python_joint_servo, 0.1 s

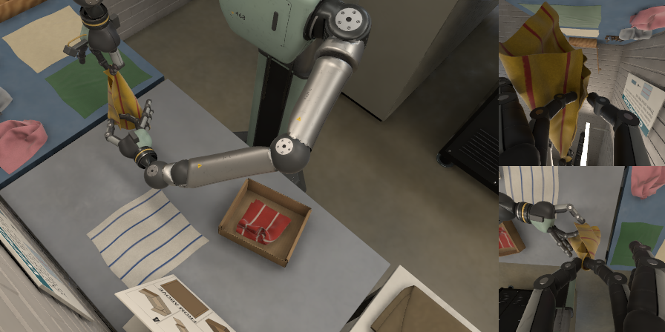R joints 144 29 -129 107 -69 41 -115, 503 -189 404, 0 0 -100, 7 -100 0, 0, tips 0 -8 146, 23 78 145, 0 8 147, -23 87 141. L joints 71 17 -104 70 5 48 -22, 535 -179 220, -25 -97 -7, 97 -25 0, 14, tips 0 17 144, 23 -101 130, 0 -15 146, -23 -103 129. Torso joints 790. Base. Camera 903 499 1202, -44 -26 -86, -62 78 8
right.servo_j([2.522, 0.507, -2.258, 1.863, -1.200, 0.719, -2.003])
right.gripper.move(0.000)
right.move_thumb(0.000, -0.008, 0.146)
right.move_index(0.023, 0.078, 0.145)
right.move_middle(0.000, 0.008, 0.147)
right.move_ring(-0.023, 0.087, 0.141)
left.servo_j([1.233, 0.297, -1.816, 1.229, 0.094, 0.843, -0.381])
left.gripper.move(0.014)
left.move_thumb(0.000, 0.017, 0.144)
left.move_index(0.023, -0.101, 0.130)
left.move_middle(0.000, -0.015, 0.146)
left.move_ring(-0.023, -0.103, 0.129)
torso.move(0.790)
base.move(0.000, 0.000, 0.000)

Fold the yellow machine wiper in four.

right.move_thumb(0.000, 0.011, 0.136)
right.move_middle(0.000, -0.019, 0.133)
right.move_ring(-0.023, 0.089, 0.140)
left.gripper.move(0.007)
left.move_thumb(0.000, 0.013, 0.144)
left.move_index(0.023, -0.102, 0.129)
left.move_middle(0.000, -0.011, 0.146)
left.move_ring(-0.023, -0.102, 0.128)
